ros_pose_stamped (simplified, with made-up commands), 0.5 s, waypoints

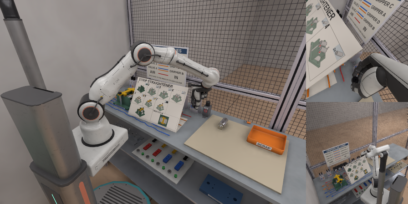R 593 -413 111, 0 1 -100, 90 43 0, 18, tips 21 47 176, 34 87 178, 8 86 177, -14 61 79, -31 59 72. Base. Camera -408 -561 640, 80 39 -45, 43 -90 -2
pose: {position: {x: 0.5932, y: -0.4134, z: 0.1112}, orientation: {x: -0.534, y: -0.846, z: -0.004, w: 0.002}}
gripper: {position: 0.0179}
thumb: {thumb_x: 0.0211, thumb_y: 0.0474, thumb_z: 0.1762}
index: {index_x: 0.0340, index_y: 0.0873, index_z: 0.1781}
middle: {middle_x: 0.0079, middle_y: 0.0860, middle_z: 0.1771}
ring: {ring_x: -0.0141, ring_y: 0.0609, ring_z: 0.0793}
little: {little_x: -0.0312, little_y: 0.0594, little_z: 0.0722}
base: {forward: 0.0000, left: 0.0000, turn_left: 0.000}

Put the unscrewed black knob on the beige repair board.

pose: {position: {x: 0.5071, y: -0.4982, z: 0.0849}, orientation: {x: -0.573, y: -0.819, z: 0.001, w: 0.002}}
gripper: {position: 0.0027}
thumb: {thumb_x: 0.0230, thumb_y: 0.0653, thumb_z: 0.1710}
index: {index_x: 0.0314, index_y: 0.0752, index_z: 0.1741}
middle: {middle_x: 0.0081, middle_y: 0.0796, middle_z: 0.1747}
ring: {ring_x: -0.0148, ring_y: 0.0606, ring_z: 0.0796}
little: {little_x: -0.0303, little_y: 0.0587, little_z: 0.0730}
base: {forward: -0.0001, left: 0.0000, turn_left: 0.000}
